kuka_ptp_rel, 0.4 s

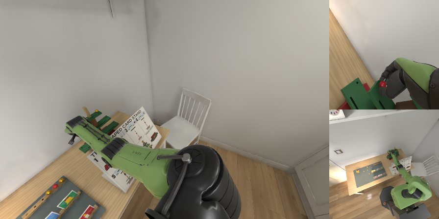R joints 55 2 41 -49 -25, 785 -195 169, 22 -28 -94, 94 32 12, 13, tips 14 32 124, 24 60 126, 6 60 125, -10 43 56. Torso joints 749. Base. Head -60 39. Camera 91 -74 736, 39 -68 -63, -87 -50 0

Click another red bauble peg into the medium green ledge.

PTP_REL {A1 -0.14, A2 0.22, A3 2.33, A4 -1.70, A5 2.72}
GRIP(21.1)
SET_thumb({thumb_x -1.9, thumb_y -10.8, thumb_z 2.2})
SET_index({index_x 1.3, index_y 10.0, index_z 2.2})
SET_middle({middle_x 0.0, middle_y 8.4, middle_z 1.2})
